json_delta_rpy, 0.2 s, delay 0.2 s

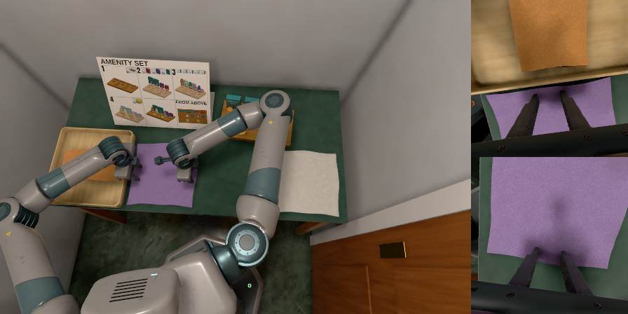R 435 -208 16, 0 0 -100, 84 -55 0, 46. L 552 -23 16, 1 0 -100, 84 -55 0, 46. Base. Camera 53 -192 1161, 29 -17 -94, -50 -86 0

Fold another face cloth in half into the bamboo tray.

{"right": {"grip": 0.33}, "left": {"position": {"x": 0.3, "y": 0.4, "z": 0.0}, "rotation": {"roll": 0.0, "pitch": 0.0, "yaw": 0.2}, "grip": 0.31}}
